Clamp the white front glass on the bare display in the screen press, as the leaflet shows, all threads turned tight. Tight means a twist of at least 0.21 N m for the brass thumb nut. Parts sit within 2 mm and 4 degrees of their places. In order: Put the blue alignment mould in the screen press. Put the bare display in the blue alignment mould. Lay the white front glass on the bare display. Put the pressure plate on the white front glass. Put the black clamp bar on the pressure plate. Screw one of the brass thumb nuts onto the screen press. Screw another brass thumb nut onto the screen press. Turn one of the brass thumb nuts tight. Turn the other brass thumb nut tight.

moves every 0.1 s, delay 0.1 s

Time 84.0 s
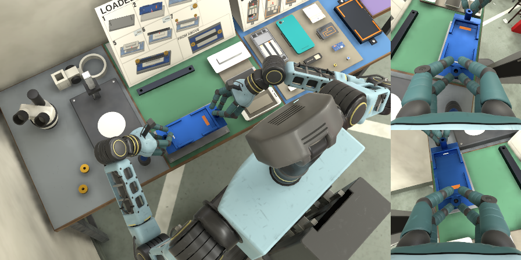C570 R519818383432567471469511595006t519489631i519511632m481511631r481489631e631784382 L477816360557570542566491426006t519511631i519489631m481489631r481512631e478803272

R499506498 L503507500r500496499
R499506498 L503507500
R498505497501500501500 L502507500502500499500
R498505497 L502508499m500503499
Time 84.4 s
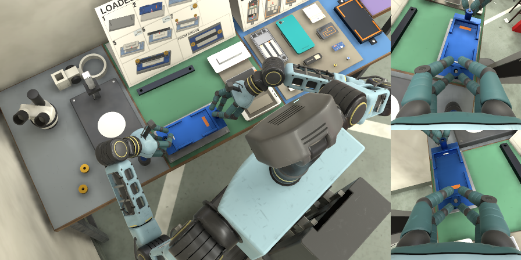C570 R519820383432567470469511595006t519489631i519511632m481511631r481489631e631784381 L477819360557570543567491426006t519511631i519489631m481489631r481512631e478803271

R498504497502500500500 L502508499503500499500
R499504497502500500500m500495499r500504499 L502508498
R499504497 L502508499502500499500m500503499r500496499
R499505497501500500500 L502507499502500499500
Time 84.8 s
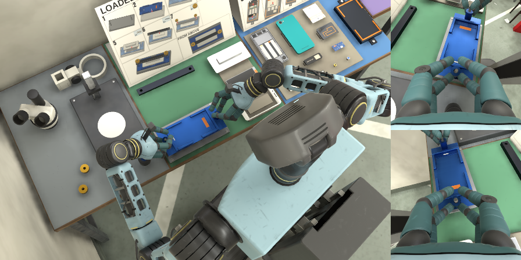C570 R519822383432567472470509595006t519489631i519511632m481511631r481489631e630785381 L477821360557569544567492426006t519511631i519489631m481489631r481511631e479803270

R499506497 L502507499
R499506497 L502507499
R499506498m500494498 L502507499
R499506498 L502507499
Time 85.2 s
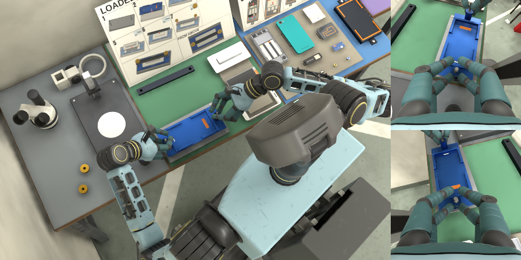C570 R519824383432568473470508595006t519489631i519511632m481512631r481489631e630785380 L477823360558568545567492426006t519511631i519489631m481489631r481511631e480803269

R499505498 L502505500
L502503500
hold
Lm500504499
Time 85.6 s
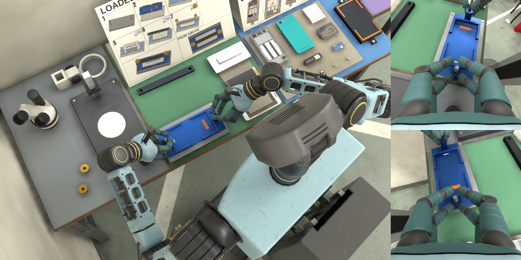C570 R519825383432568473470508595006t519489631i519511632m481511631r481489631e630785380 L477825360558568545567492426006t519511631i519489631m481489631r481511631e480803268

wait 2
R501494499t500492500i500508500m500503499r500494500 L500494498t500508500i500492500m500495499r500506499
R503488500t500494500i500505500m500501499r500496500 L497486497t500506500i500494500m500496499
R505480501t500484500i500516500m500515499r500482500 L494478497t500513500i500487500m500486499r500515499
R507476504501499498500t500476500i500525500m500529499r500473500 L489473497501499500500m500487500r500512500
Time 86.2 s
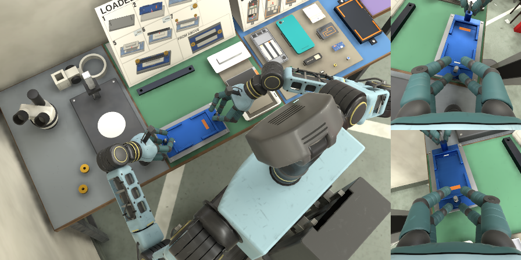C570 R519824383432568472470508595017t519483631i519516632m481513630r481485631e631785380 L477823359558568545567492426017t519517631i519484631m481485630r481515630e480803268

R512480516505496490500t500474500i500527499m500531500r500472500 L475473501501493502500m500491501r500508501
R518489530510493479500m500522500 L460475505501487503500
R525500545515490469500 L445478508501482504500
R531507556519488461500m500504500 L438482509501479505500
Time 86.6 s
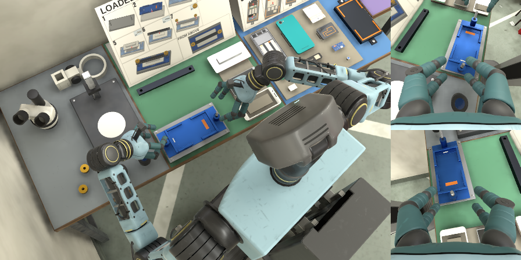C570 R524819390446580475465506593071t519456632i519543631m481543631r481457631e629780390 L466814360551569551574495433034t519525631i519475631m481475631r481525631e475801270

R534512561522487459500 L443485508501481505500
R534514560523487459500 L454489506501484505500
R529515549520490466500 L471493504501490503500
R522513536515492474500
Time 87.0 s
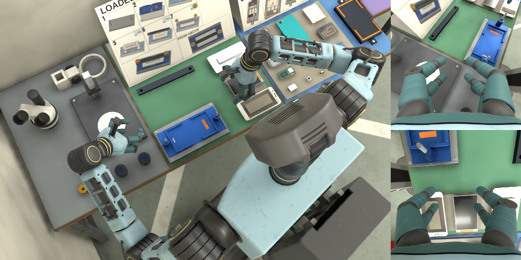C570 R533823407482598489455502589073t519455631i519544631m481544631r481456631e620777401 L451811363539570559585499447034t519525631i519475631m481475631r481525631e471800271

R514509521510495484500 L495498500
hold
hold
hold
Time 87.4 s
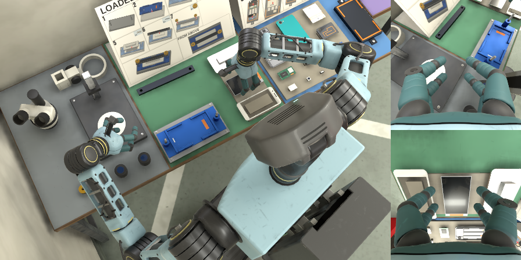C570 R538826415500600499450500587073t519455631i519545631m481544631r481456631e614777405 L448810363536571561586499449034t519525631i519475631m481475631r481525631e470799272

R500500499500500500500
hold
R500500499
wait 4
R501508500
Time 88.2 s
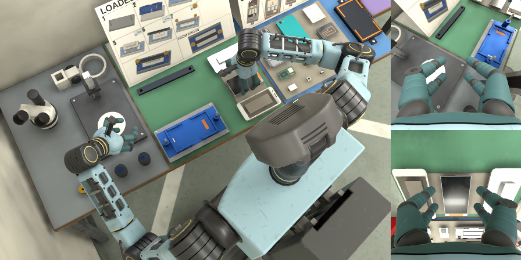C570 R538826415500600499450500587073t519455631i519545631m481544631r481456631e614777405 L448810363536571561586500449034t519525631i519475631m481475631r481525631e470799272

R502515500
R503518500
R502516500501500500500
R502513500
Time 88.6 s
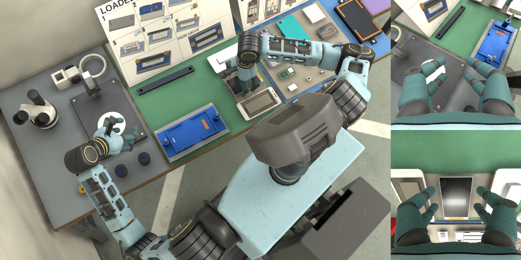C570 R539831415500600500450500587073t519455631i519545631m481544631r481456631e614778405 L448810363536571561586500449034t519525631i519475631m481475631r481525631e470799272

R501512499
hold
R500504499
Rt500504500i500494500m500494500r500505500
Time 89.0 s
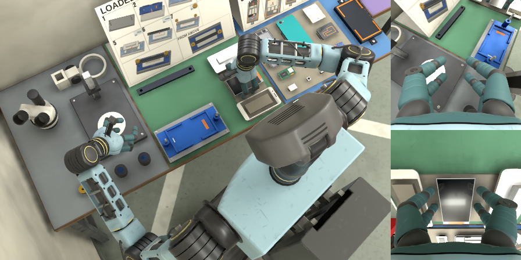C570 R539834415500600500450500587073t519455631i519545631m481544631r481456631e614778404 L448810363536571561586500449034t519525631i519475631m481475631r481525631e470799272

hold
Rt500504500
Rt500505500i500494500m500494500r500505500
Rr500505500
Rt500505500m500495500
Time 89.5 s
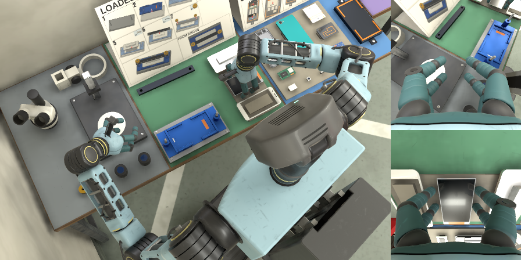C570 R539834415500600500450500587067t518457631i519540631m481541631r481458631e614778404 L448810363536571561586500449034t519525631i519475631m481475631r481525631e470799272

Rt500499500r500505500
Rt500501500i500498500m500498500r500501500
Rt500504500i500494500m500494500r500506500
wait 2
Rt500504500i500494500m500494500r500507500
hold
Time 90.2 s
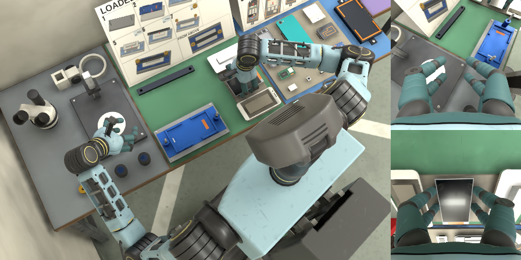C570 R539834415500600500450500587061t518459631i519537631m481537631r481460631e614779404 L448810363536571561586500449034t519525631i519475631m481475631r481525631e470799272

hold
R501499499
R500495499
R498488496
R493479492500500501500
R483470481499500502500
R472465470498500503500
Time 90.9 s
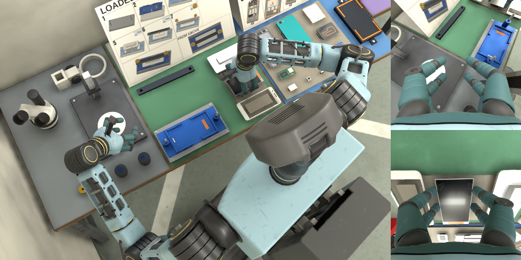C570 R538831415500600500450500587060t518460631i519536631m481537631r481461631e614778404 L448810363536571561586500449034t519525631i519475631m481475631r481525631e470799272

R462464461498500503500e462514506
R456467455498500504500e455508511
R453471452498500504500e451500516
R451475449497500505500e448494518
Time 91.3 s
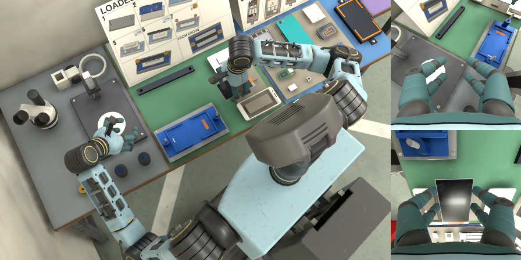C570 R526819402496600498450500587060t518460631i519536631m481537631r481461631e601782407 L448810363536571561586500449034t519525631i519475631m481475631r481525631e470799272

R450481448497500505500e445490517
R450487447497500505500e444492510
R450497447497500505500e444500499
R451507449497500505500
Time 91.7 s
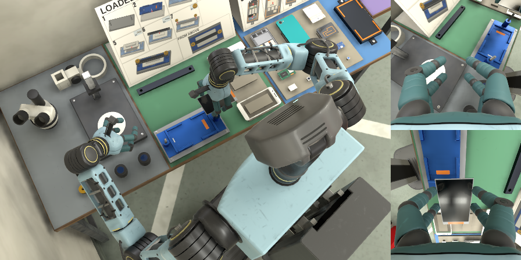C570 R510814386491600496450500587060t518460631i519536631m481537631r481461631e583780411 L448810363536571561586500449034t519525631i519475631m481475631r481525631e470799272

R456522454497500505500
R464533462
R477537474498500503500
R488534486
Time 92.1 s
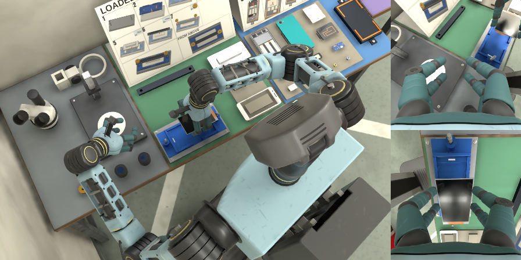C570 R498818373488599493450500587060t518460631i519536631m481537631r481461631e573783406 L448810363536571561586500449034t519525631i519475631m481475631r481525631e470799272

R495523494
R499513498
hold
hold
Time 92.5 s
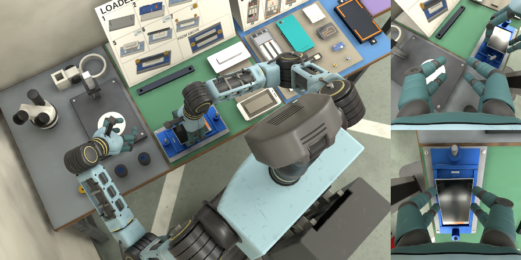C570 R495827370487599492450500587060t518460631i519536631m481537631r481461631e571786403 L448810363536571561586500449034t519525631i519475631m481475631r481525631e470799272

hold
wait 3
R502499500
hold
hold
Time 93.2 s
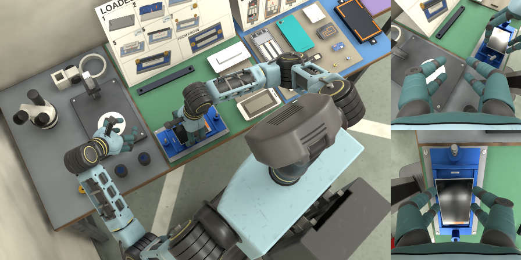C570 R495827370486599492450500587060t518460631i519536631m481537631r481461631e572786403 L448810363536570561586500449034t519525631i519475631m481475631r481525631e470799272

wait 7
R500502500500501500500
R500503500500502500500
R500505500
R501505499
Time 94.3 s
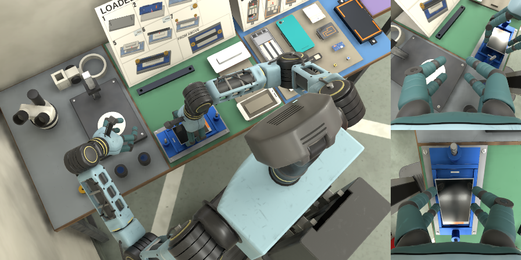C570 R495828370486599492451500587060t518460631i519536631m481537631r481461631e572786403 L448810363536570561586500449034t519525631i519475631m481475631r481525631e470799272

hold
hold
hold
hold
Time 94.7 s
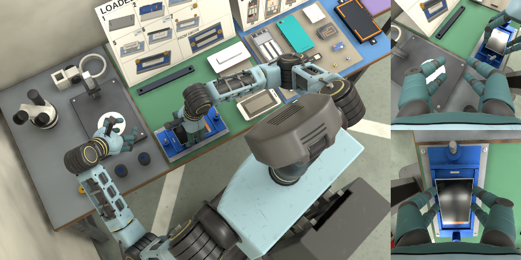C570 R495829370486599492452500588060t518460631i519536631m481537631r481461631e572787402 L448810363536570561586500449034t519525631i519475631m481475631r481525631e470799272

R500500500
Ri500496500m500496500r500504500
R500499500t500501500i500499500m500499500r500501500
Rt500499500i500501500m500501500r500499500
Rt500496500i500503500m500503500r500497500
Rt500495500i500505500m500505500r500495500
Ri500504500m500504500r500496500
Rt500499500i500505500m500505500r500498500
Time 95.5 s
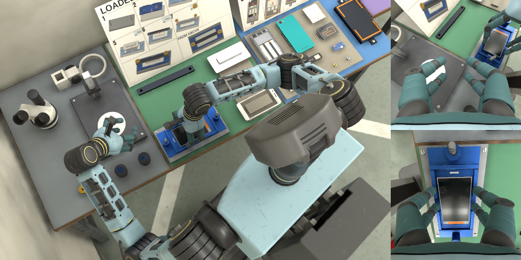C570 R494829370486599492452500588066t518457631i519539631m481539631r481458631e572787402 L448810363536570561586500449034t519525631i519475631m481475631r481525631e470799272

hold
Ri500503500
hold
R501499500
R501496500
R503492501t500497500i500504500m500504500r500496500
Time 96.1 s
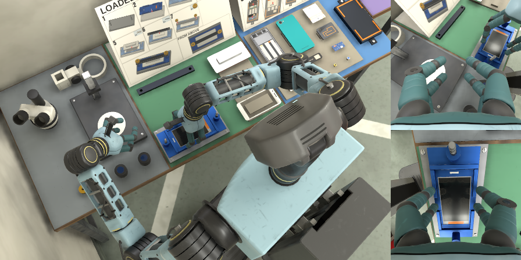C570 R494829370486599492452500588072t518455631i519544631m481544631r481456631e572787403 L448810363536570561586500449034t519525631i519475631m481475631r481525631e470799272

R511488504501500499500
R524486509501500498500r500497500
R542487517502500497500
R558490524502500496500
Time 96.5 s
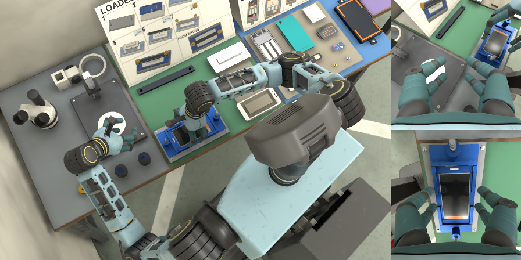C570 R497826371487599493452500588078t518453631i519547631m481547631r481453631e574786404 L448810363536570561586499449034t519525631i519475631m481475631r481525631e470799272

R569493530503500495500
R574496531503499494500e569473517
R575498532504499494500e571465514
R575500531504499494500
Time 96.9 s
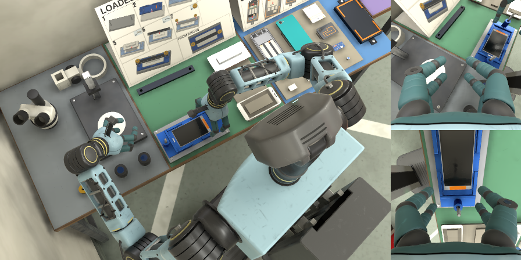C570 R516823380490599495452499588078t518453631i519547631m481547631r481453631e591781409 L448810363536570561586499449034t519525631i519475631m481475631r481525631e470799272

R574503531503499494500
R571505529503499494500
R560507525502500495500
R546508519502500496500
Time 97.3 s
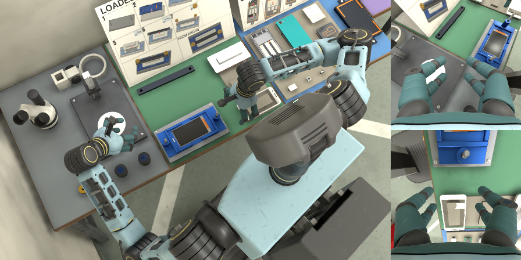C570 R538824390496600499451499587078t518453631i519547631m481547631r481453631e614767412 L448810363536570561586500449034t519525631i519475631m481475631r481525631e470799272

R527506511
R514503505501500498500
hold
hold
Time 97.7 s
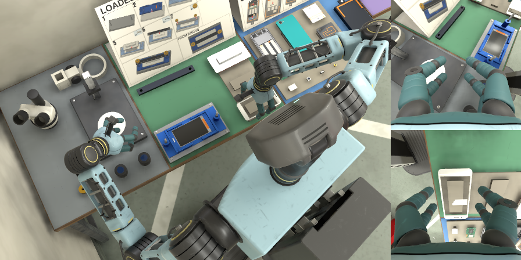C570 R550826395499600501451499587078t518453631i519547631m481547631r481453631e624756410 L448810363536571561586500449034t519525631i519475631m481475631r481525631e470799272

hold
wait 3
R499500499
hold
hold
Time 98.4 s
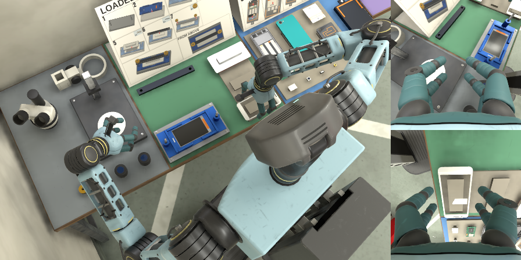C570 R550826395500600501451499587078t518453631i519547631m481547631r481453631e624756410 L448810363536571561586500449034t519525631i519475631m481475631r481525631e470799272

hold
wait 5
R500506498500499500500
R500513498
R500516498
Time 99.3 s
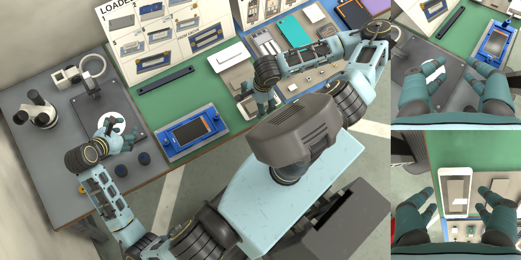C570 R550827395500600501451499587078t518453631i519547631m481547631r481453631e624757410 L448810363536571561586500449034t519525631i519475631m481475631r481525631e470799272

R500515499
R501513499
R501511499
R501508499
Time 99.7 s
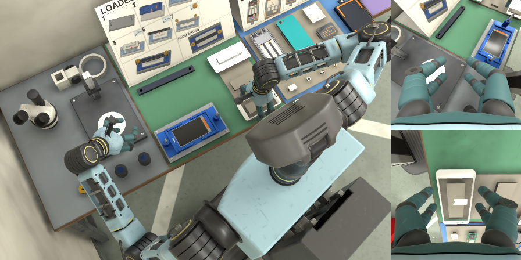C570 R550832395500600501450499587078t518453631i519547631m481547631r481453631e623759410 L448810363536571561586500449034t519525631i519475631m481475631r481525631e470799272

hold
hold
Rt500505500i500495500m500495500r500505500
hold
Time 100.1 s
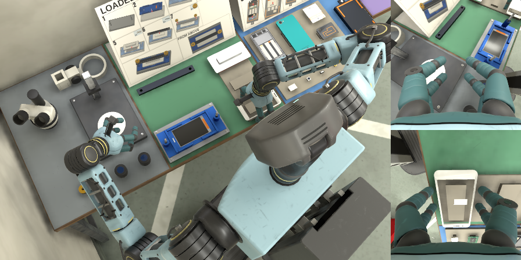C570 R550834395500600501450499587079t518453631i519547631m481547631r481453631e623760410 L448810363536571561586500449034t519525631i519475631m481475631r481525631e470799272

Rt500505500m500495500
Rt500505500i500495500m500495500r500505500
Ri500495500m500495500r500504500
Rt500503500i500494500m500495500r500505500
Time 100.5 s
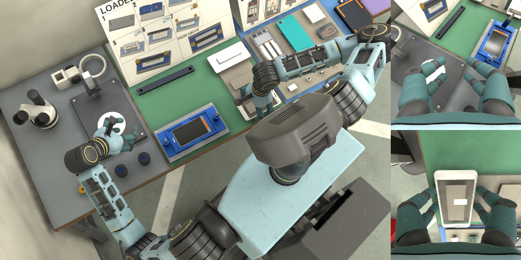C570 R550834395500600501450499587068t518459631i519543631m481543631r481458631e623760410 L448810363536571561586500449034t519525631i519475631m481475631r481525631e470799272

Rt500503500i500494500m500494500r500505500
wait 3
R500497499
R500492499500499500500
R498484498500495500500
R494476497500489501500
